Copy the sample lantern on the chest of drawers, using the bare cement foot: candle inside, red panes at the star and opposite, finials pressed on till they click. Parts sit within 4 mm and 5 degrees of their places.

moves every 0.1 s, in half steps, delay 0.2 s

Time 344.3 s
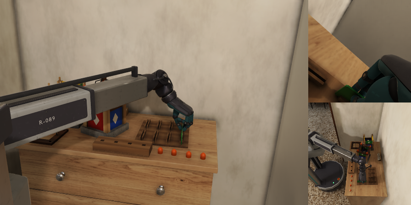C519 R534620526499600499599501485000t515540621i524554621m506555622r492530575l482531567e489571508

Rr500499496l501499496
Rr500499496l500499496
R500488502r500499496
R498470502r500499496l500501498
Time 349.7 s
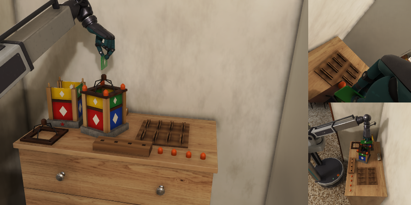C519 R449552551498600493599501488000t514540622i524554621m506554622r492529564l483531556e417512532

R405522539
R409524538498498502500
R407526538
R409528540
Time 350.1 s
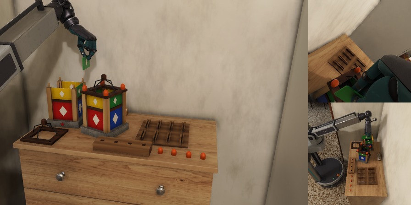C519 R429555559497600492599502489000t514540622i524554621m506555622r492529564l483531556e399514539

R411528540498498502500
R410528542
R412530542498498502500
R415532539
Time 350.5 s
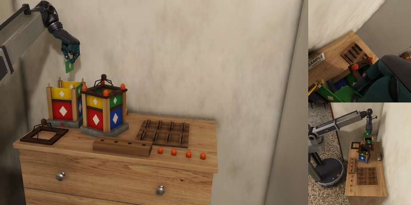C519 R410561567497600491599502490000t514540622i524553621m506555623r492529564l483531556e382518546

R427536533
R453538522
R480534512501498504500
R496522503
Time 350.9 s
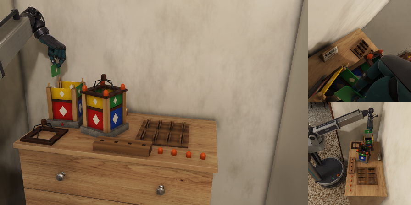C519 R392568575497599491599502490000t514540622i524553621m506555622r492529564l483531556e367524554

hold
R502500500500500500500
R502498502
R502500502
R502504500498502500500
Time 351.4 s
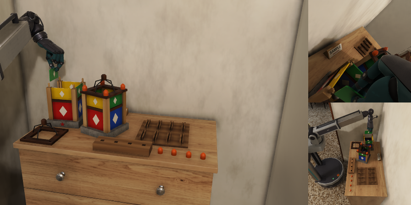C519 R391572575495599491600504491000t514540622i524553621m506555623r492529564l483531556e365528555

R502508500498504500500
R502510500498506498500
R500510500498506498500
R500510500498506500500
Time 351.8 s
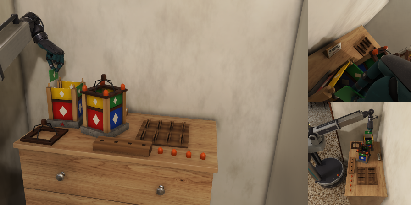C519 R391573575495599490599504489000t514540622i524553621m506555623r492529564l483531556e365529555

R500510500498506500500
R502510500498506498500
R502510500
R500510500500502500500
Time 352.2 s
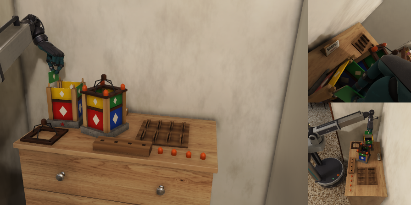C519 R391575575496599489599503484000t514540622i524553621m506555623r492529564l483531556e365531557

R502510500
R506508501
R511504502
R507502505
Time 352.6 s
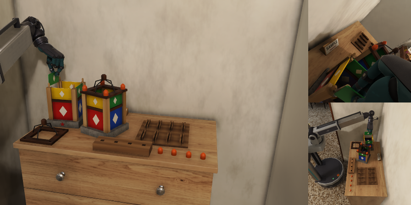C519 R391578575496599489598502483000t514540622i524553621m506555623r492529564l483531556e365533557

R503502508500498500500
R499504506504496499500
R498504500506496499500
R497504496506504499500t502509496m499494497
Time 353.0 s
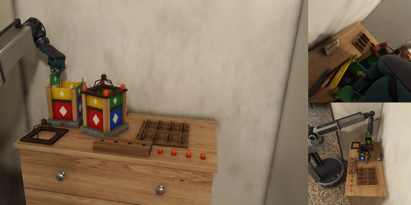C519 R392578576496599488599502483000t514540622i524553621m506555623r492529564l483531556e366534558

R499502496506512499500
R499502496506508499500
R501504494506498499500
R501502494504494499500
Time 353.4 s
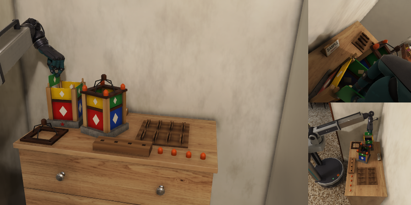C519 R391579575497600494598502480000t515540621i524553621m506554622r492529564l483531556e365535556

hold
hold
hold
hold
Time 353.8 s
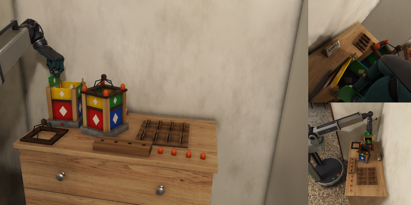C519 R391579575497600496598502483000t515540621i524553621m506554622r492529564l483531556e365535553

hold
R502500500
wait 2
R502512502502498502500
R502526502
R502536500504498499500t501509497
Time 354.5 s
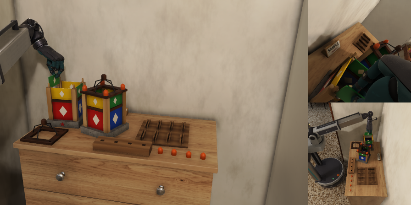C519 R391579574497600496598502483000t515540621i524553621m506554622r492529564l483531556e365535553

R502538500504498499500
R502536500502498500500
R502530502
R500518502
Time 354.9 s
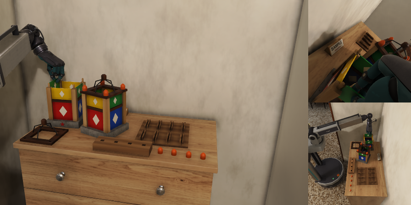C519 R392586574497600498599503484000t515540621i524553621m506554622r492529564l483531556e365541551

hold
hold
R502500500
Rt500507497m500496498r500500499
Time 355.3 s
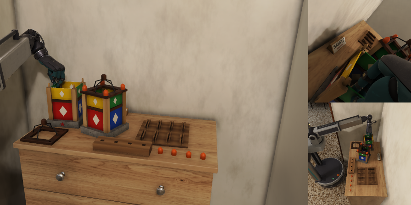C519 R392590575497600498599503485000t515540622i524553621m506554622r492529564l483531556e365545551

R502502500t500502499i500499499m500499499
Rt500499500i500501500m500501500r499500500
R500502502r499500500
R500502502t500499500i500501501m500501500r500500499
Rt500499500m500501500r500500499
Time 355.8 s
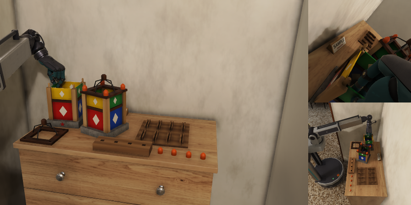C519 R392591575497600498599503485001t514538622i524554621m506555622r492529564l483531556e365545551

Rt500497500i500503501m500503500r500500501l500500501
Rt501494500i500507501m500506500r500500503l500499504
Rt501495500m500506500r500501507l500500508
Ri500505501r500501505l500500505
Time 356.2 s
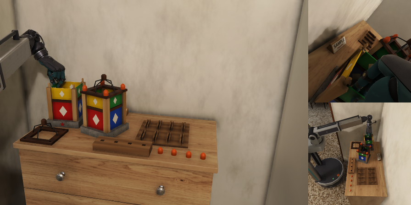C519 R392591575497600498599503485006t514536622i524557622m506557622r492529565l483531557e365545551

R502498500i500502500r499502506l500501508
R502482500t500497500i500504500m501504500r499502505l500501505
R502466500t500493500i500507500m501507500r499501503
R500454502t500490500i500510500m500510500r500501503l500501502
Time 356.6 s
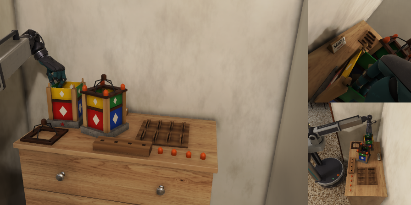C519 R392590575497600498599503485015t515532622i524563623m506563622r492530573l482531565e365545551

R500448498t500489500i500511500m500511500r500500502l500501502
R500450488t500491500i500509500m500509500r500500502l500501502
R497458472l500500502
R492478441502502500500
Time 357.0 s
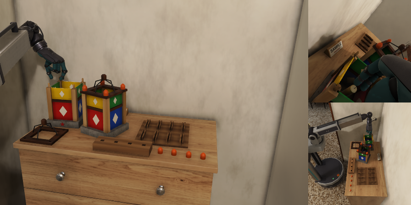C519 R391580574497600499599503485038t515521622i524575623m506575622r491531577l482532568e365537551

R489502413
R489522398500502498500l500500501
R491532400498502498500
R496548407498504498500
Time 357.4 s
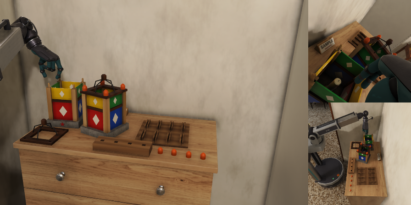C519 R390578560497600500599503484046t515517622i524578623m506578622r491531578l482532570e363533539

R501562415
R507572424498504500500
R508576430498504498500
R509578435500504498500
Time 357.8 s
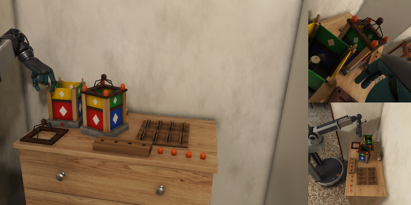C519 R389589540499600500598501482046t515517622i524578623m506578622r491531578l482532570e362543519

R507574444
R506562464498502500500
R503546483
R502524498
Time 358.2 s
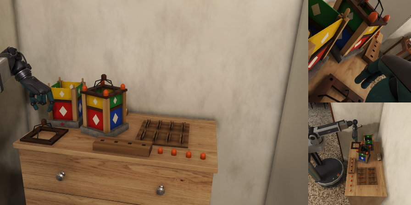C519 R390605527500600500598500480046t515517622i524578623m506578622r491531578l482532570e363557506

R500508500
hold
R502500502
hold
hold
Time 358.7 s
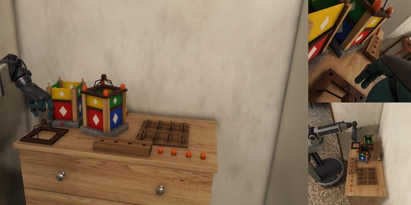C519 R391609526500600499598500479046t515517622i524578623m506578622r491531578l482532570e363562504

hold
hold
R501500504
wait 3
R502516500t500503500i500497500m500498500
R502530500t500504500i500495500m500496500
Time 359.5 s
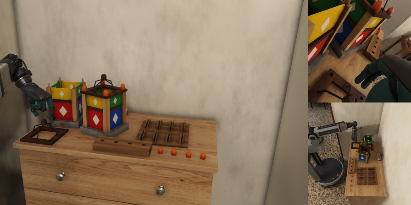C519 R391609526500600499598500479046t515517622i524578623m506578622r491531578l482532570e364562504

R502534502t500504500i500495500
R500528502t500504500i500496500m500496500
R500518502i500496500m500496500
Rt500503500i500496500
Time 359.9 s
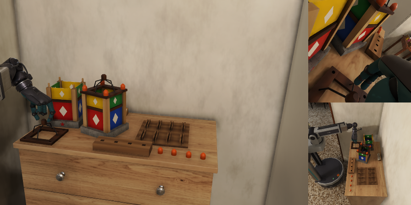C519 R391614526500600499598500479039t515520622i524574623m506575622r491531578l482532570e364566504

Rt500503500i500496500m500496500
Rt500504500i500496500m500496500
Rt500504500i500496500
Rt500504500i500496500m500496500
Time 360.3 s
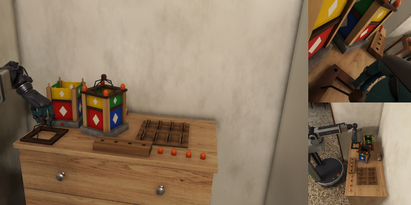C519 R391616526500600499598500479031t515524622i524569623m506570622r491531578l482532570e364568504

Rt500504500i500496500m500496501
Rt500504500i500496499
Rt500504500i500495499m500496500
Rt500499500m500494500
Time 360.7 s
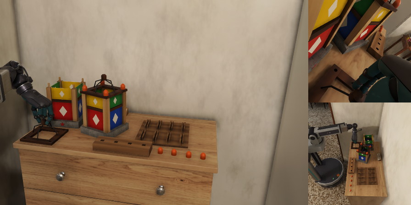C519 R391616526500600499598500479021t515529622i524564623m506565623r491531578l482532570e364568504

Ri500503501
Rt500504499i499502500m500499499
Rt501511497i499500500m500499498r500499497l501500499
Rt501509498m500500499r500499496l502499496
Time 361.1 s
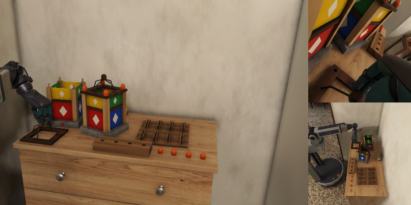C519 R391616526500600499598500479017t515529622i524561622m506561623r491531578l482532570e364568504

Rt500506499m500497499r500499496
Ri500497499m500495498r500499496l501499496
Rt500507498m500494498r500499496l501499496
R502498502r500499496
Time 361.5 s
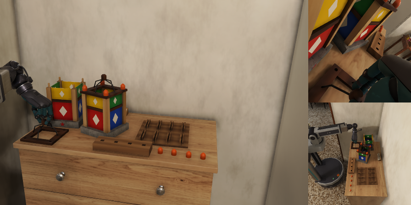C519 R391616526500600499598500479017t516532622i523563623m506563623r492530575l483531566e364568504

R502484502r500499496l501500497
R500464502t500506498m499496498r500499496
R500436500r500499496l501501498
R502414502
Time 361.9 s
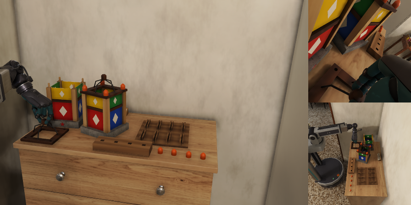C519 R391615526500600499598500479016t516532622i524563622m507562623r492529571l483530562e364567504

R504402501t500507498m500495499r500500497l500500499
R507398503500498500500t500508497m500495498r500500497l500500499
R509396505502496500500t500509497i499497499r500500497l500500499
R511396506502496500500i499497500m500494498r500500497l501500499
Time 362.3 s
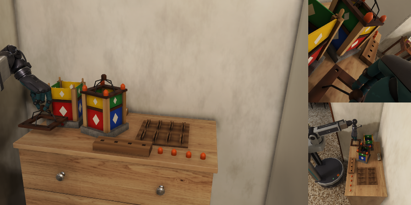C519 R391598526499600499598500479016t515532622i524562622m506562623r492528568l483531559e364553504

R516396509502494500500t500508498r500500497l501500499
R521398517502492500500
R524408534502492500500
R528424556502494500500
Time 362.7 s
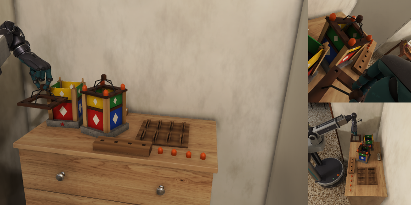C519 R393576527499600501598501483016t515532622i523563623m506563623r492528565l483531557e366534504

R528454578500496500500
R527480595500496498500
R524496605
R522502606500498500500
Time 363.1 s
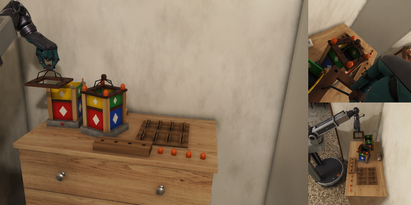C519 R398560538499600501599501487016t515531622i523562623m506562623r492528565l483531557e370520514

R522504602498498500500
R520508592
R513520561
R505530528
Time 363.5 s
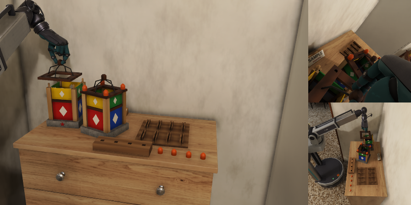C519 R403560559499600500599501489016t515531622i523562623m506562623r492528565l483531557e374519536

R503524506
R502510502500500500500
hold
hold
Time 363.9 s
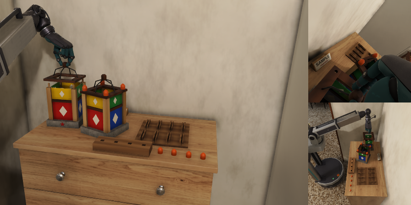C519 R404564568499600500599501489016t515531622i523562623m506562623r492528565l483531557e375523543

hold
hold
R500498500
hold
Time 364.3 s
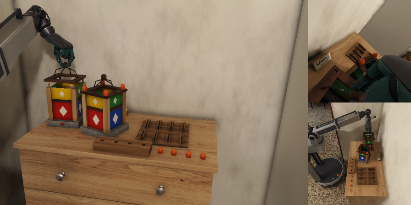C519 R405565568499600499599501489016t515531622i523562623m506562623r492528565l483531557e375523544

hold
R500500500
hold
hold
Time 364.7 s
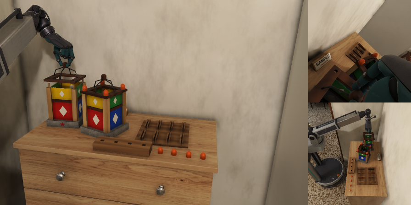C519 R404564568499600499599501489016t515531622i523562623m506562623r492528565l483531557e375523544

R502500502
R505498503
R505500503
R502506502
R500510502
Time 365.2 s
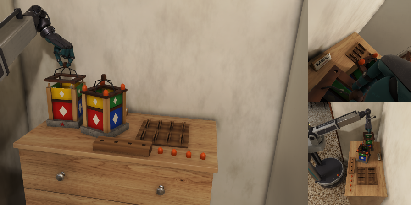C519 R405564568499600499599501489016t515531622i523562623m506562623r492528565l483531557e375523544

R500510502
R502510502
R502510500
R502510500
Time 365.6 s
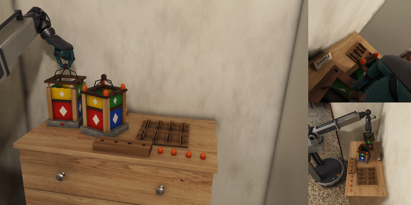C519 R405566568499600499599501489016t515531622i523562623m506562623r492528565l483531557e375524544

R500510502
R500510502
R500510500
R502510500
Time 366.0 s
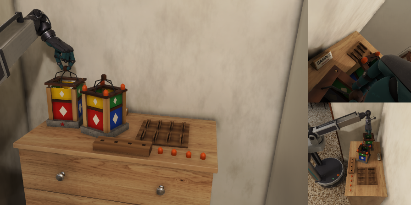C519 R405569568499600499599501489016t515531622i523562623m506562623r492528565l483531557e375526544

R502508500
R500506502
R500504502
hold
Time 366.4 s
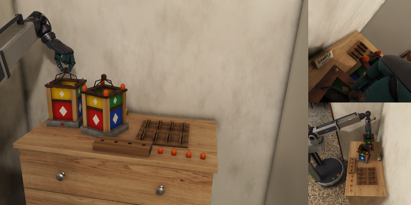C519 R405571568499600500599501489016t515531622i523562623m506562623r492528565l483531557e375528544

hold
hold
R502502500t500507498m500496498
R502504500t500503499i500499500m500498499r500500499
